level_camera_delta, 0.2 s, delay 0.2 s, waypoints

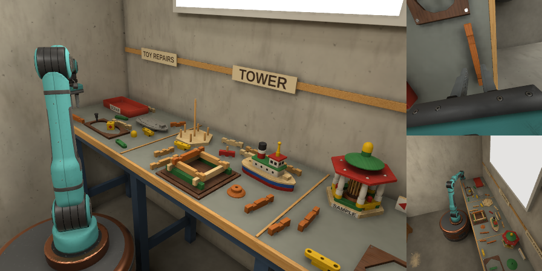R -721 551 1649, 1 100 -1, -65 0 -76, 26. Base. Camera 636, 1 40 92, 100 -4 0

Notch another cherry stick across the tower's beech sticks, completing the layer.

R499508500500500500500 B500500500
